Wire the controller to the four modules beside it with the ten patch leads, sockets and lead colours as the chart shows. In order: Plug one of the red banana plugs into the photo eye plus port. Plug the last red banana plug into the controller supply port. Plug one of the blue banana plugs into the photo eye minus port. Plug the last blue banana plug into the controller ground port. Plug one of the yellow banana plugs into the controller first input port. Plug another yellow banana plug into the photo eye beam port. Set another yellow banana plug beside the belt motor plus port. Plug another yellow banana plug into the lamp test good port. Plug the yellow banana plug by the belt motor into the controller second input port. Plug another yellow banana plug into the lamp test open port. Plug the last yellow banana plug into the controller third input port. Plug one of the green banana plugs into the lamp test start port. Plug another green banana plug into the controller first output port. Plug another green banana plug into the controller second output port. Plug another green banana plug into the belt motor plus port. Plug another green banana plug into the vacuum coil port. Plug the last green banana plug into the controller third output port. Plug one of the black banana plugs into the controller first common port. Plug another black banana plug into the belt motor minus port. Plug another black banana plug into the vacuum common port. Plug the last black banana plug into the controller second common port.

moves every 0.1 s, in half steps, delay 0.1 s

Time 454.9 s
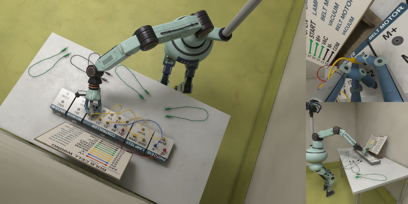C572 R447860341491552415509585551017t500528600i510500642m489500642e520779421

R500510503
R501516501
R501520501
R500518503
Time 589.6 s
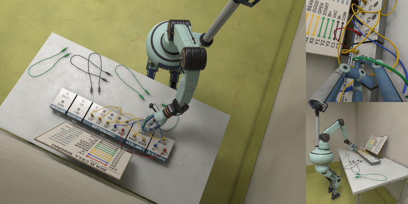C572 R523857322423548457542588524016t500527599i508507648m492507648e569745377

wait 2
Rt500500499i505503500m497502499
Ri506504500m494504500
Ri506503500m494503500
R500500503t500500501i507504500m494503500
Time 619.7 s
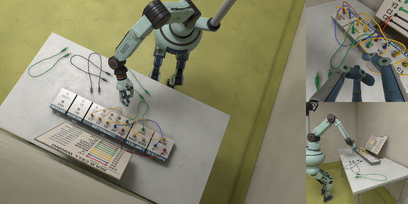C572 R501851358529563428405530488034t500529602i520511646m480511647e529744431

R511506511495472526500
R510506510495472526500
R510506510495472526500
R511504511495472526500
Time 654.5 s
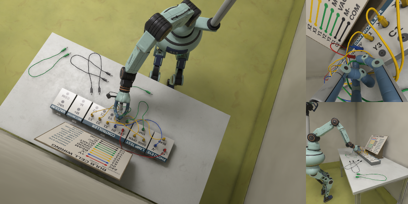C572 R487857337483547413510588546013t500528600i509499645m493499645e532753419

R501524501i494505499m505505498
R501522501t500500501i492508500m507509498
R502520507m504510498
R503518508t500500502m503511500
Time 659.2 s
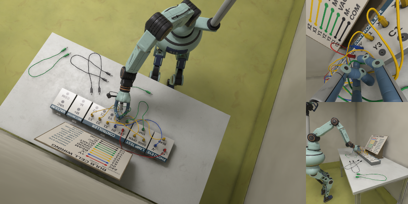C572 R488856338483548414510588547016t500528602i509504647m492503647e532752420

Rm515496492
Rm516497491
hold
hold
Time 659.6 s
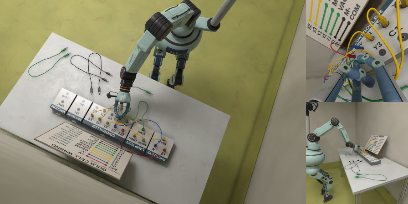C572 R488856338483548414510588547015t500528599i510503647m493503646e532752420

hold
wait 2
R500508500
R500518500
R499522501
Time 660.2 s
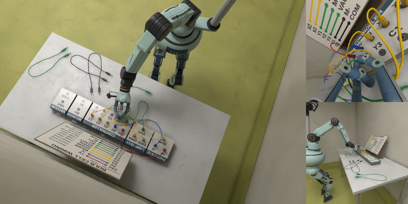C572 R487857338483548414510588547014t500527599i510502647m493502646e532752420

R499522501
R499522501m503506500
R499524501m505510501
R500520503t500500501m504510502
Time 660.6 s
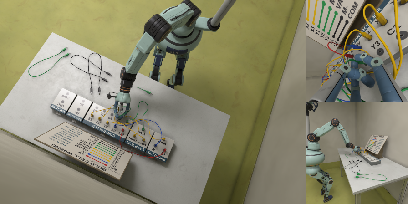C572 R487860338483547413509588546015t500528599i509496644m492497644e531755418

R501516504m506509501
R501516504t500500502m507509501
R501514504t500501502m508508500
hold
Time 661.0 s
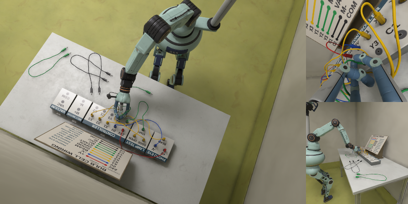C572 R487860338483547413509588546016t500528601i508494644m491495644e530755418

hold
R500492500
R499476499
R500478500
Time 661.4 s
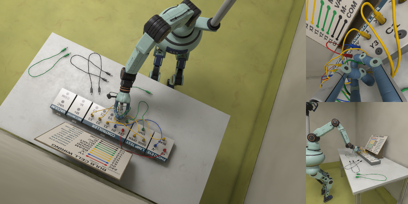C572 R487860338483547413509588546015t500529602i509496645m491497645e531755419

Rt500499498m508502495
Rt500499499m510499495
Rm511498494
Rt500500501i506504500m495506500
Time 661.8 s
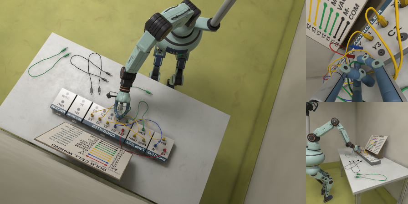C572 R487857338483548414510588547016t500528601i508503647m491506647e532753420

Rt500500502
Rt500500501i506503499m495505499
Rt500500497i506503499m493503499
Ri507504500m493502500
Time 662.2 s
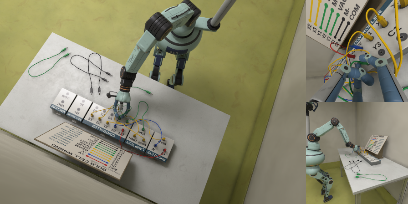C572 R487857338483548414510588547025t500528602i514507646m486511646e532752420

Rm495500501
R500500500i503503501
Rt500500501
hold
Rt500500502
Rt500500502
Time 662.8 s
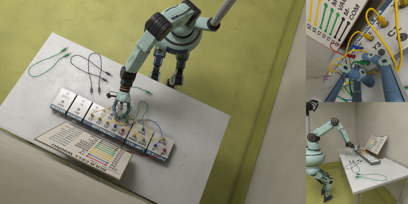C572 R487857338483548414510588547033t500528601i519511646m481512647e532752420

Rt500500502
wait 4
R500502500
hold
hold
hold
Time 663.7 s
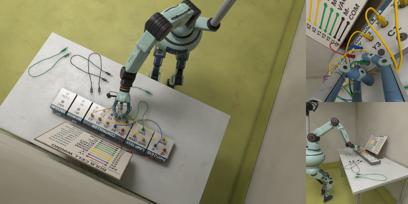C572 R487857338483548414510588547033t500528602i519511646m481512647e532752420

R506484528501504499500
R512468554504504499500
R512468556507498504500
R510474547509490514500
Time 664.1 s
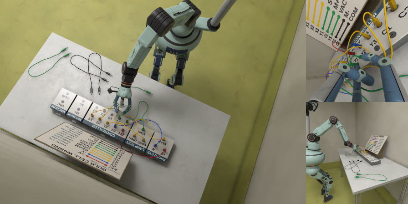C572 R489853345482549415510587548033t500528602i519511646m481511647e533747423

R506482534509484523500
R507488524509478525500
R509494520510476527500
R510496518509474528500
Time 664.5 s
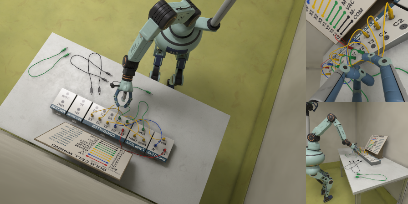C572 R491849353484553416486583555033t500528602i519511646m481511647e536740429

R513498515509474528500
R516502515509474525500
R516502515509474525500
R514502514507472527500
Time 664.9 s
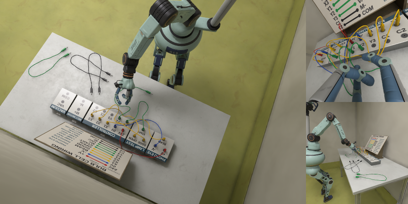C572 R494849356489555417462574555033t500528602i519511646m481511647e536739430

R513502513507472527500
R513504513506474525500
R516504513506472525500
R516504513506472525500
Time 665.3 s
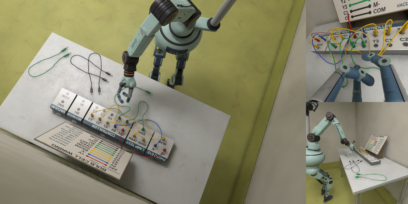C572 R497850359494557418437561548033t500528602i519511646m481511647e536738432

R514504511506472525500
R513504510506472525500
R513504510505472524500
R514504511505470524500
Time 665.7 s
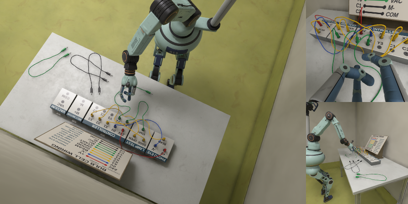C572 R500851362499560420417544535033t500528602i519511646m481511647e536737432

R514504511505470524500
R513504510502472524500
R513504510502472524500
R513504510503470523500
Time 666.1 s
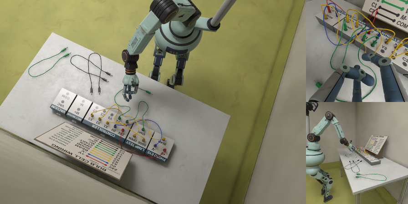C572 R504852364505563422405527516033t500528602i519511646m481511647e536736433

R513502510503470523500
R513504510502470524500
R513504510502470524500
R513504510500470523500
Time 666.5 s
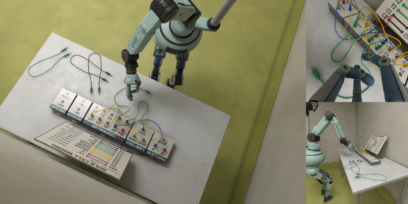C572 R507853366510566425401508494033t500528602i519511646m481511647e536736434

R513504510500468523500
R513506510500468523500
R514504508499470521500
R514504508499470521500
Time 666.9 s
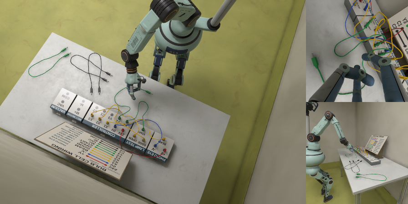C572 R510854369516568429406489468033t500528602i519511646m481511647e537736434

R514504508499468521500
R513504510499468521500
R511504508499468521500
R511504508499468521500
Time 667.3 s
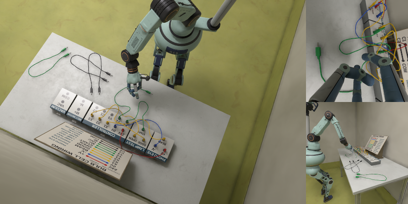C572 R513855371521570432417475450033t500528602i519511646m481511647e537735434

R514506508497468520500
R514506508497468520500
R513504510497468520500
R513504510496468518500
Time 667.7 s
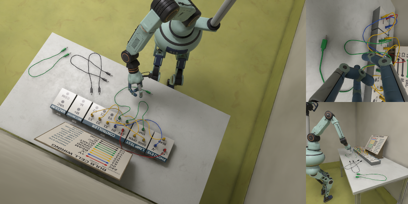C572 R516856373525573436437462432033t500528602i519511646m481511647e537735434

R513504510496468518500
R513504507496468518500
R514504508496466518500
R513506510496466518500
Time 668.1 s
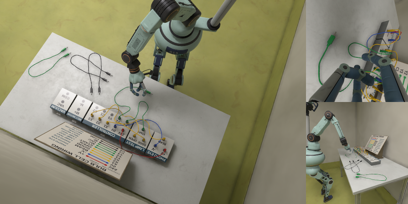C572 R519857375530575441462452421033t500528602i519511646m481511647e537735434

R513506510496466518500
R514506508495466517500
R514504508495466517500
R514506508495466517500
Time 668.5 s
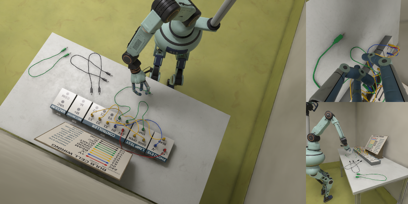C572 R522858377534577446490446417033t500528602i519511646m481511647e538735434

R514506508493466516500
R513506510495466514500
R514506511495464514500
R516506510495466514500
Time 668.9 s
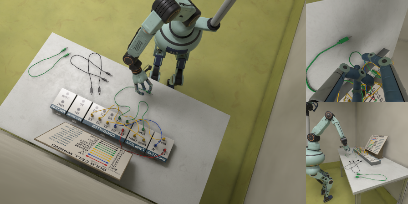C572 R525860379537579452519442421033t500528602i519511646m481511647e538735433

R516506510495466514500
R514508508493464513500
R514508508493464513500
R513510510493464513500
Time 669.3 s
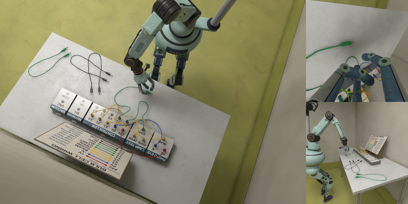C572 R529861381541581458545442432033t500528602i519511646m481511647e539736432

R511512508494464511500
R509518506494466509500
R506530503496478504500
R501538501500490500500
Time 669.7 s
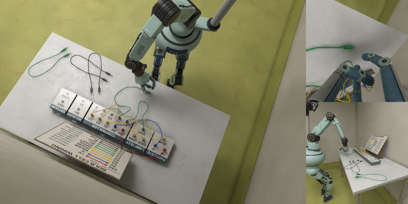C572 R531865383544583465565444449033t500528602i519511646m481511647e539737430

R500524500
R500508500501498499500
hold
hold
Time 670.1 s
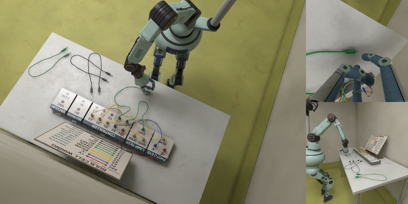C572 R531869383546582467566443451033t500528602i519511646m481511647e536741427

R490512507500490500500
R483524512500480500500
R486532509500478500500
R494534503500484500500
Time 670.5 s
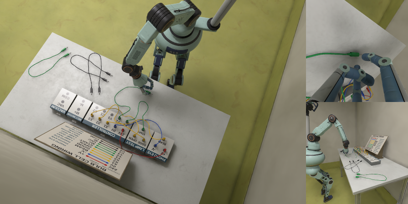C572 R529873385549582472571443458033t500528602i519511646m481511647e533744426

R500530500500490500500
R500524500
hold
R500504500
